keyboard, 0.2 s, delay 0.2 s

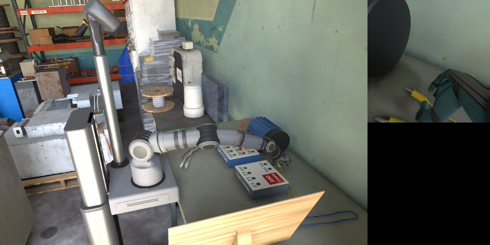R 445 752 1091, 1 93 37, 100 0 -2, 14, tips 14 20 90, 14 56 91, 5 36 62. Base. Camera 764, -2 41 91, 100 6 0

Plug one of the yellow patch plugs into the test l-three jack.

> f4 w1 x1 thumb -1 -4 2 index -2 5 2 middle 0 0 1
